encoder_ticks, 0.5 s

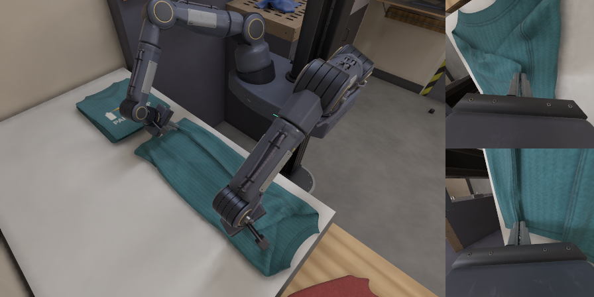R joints 15 66 10 73 -29 84 -76, 429 -251 32, -64 0 -77, 77 0 -64, 2. L joints 0 69 -11 56 -11 76 -105, 549 233 46, -37 0 -93, 89 -30 -35, 4. Torso joints 571. Base. Camera 850 405 756, -48 -45 -75, -68 73 0
2222,2798,2159,2874,1713,3001,1183,2,2052,2829,1925,2690,1919,2912,853,4,571,0,0,2048

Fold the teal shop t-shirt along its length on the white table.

2216,2858,2153,2785,1724,3080,1164,0,2092,2977,1937,2426,1911,3161,751,0,571,0,0,2048
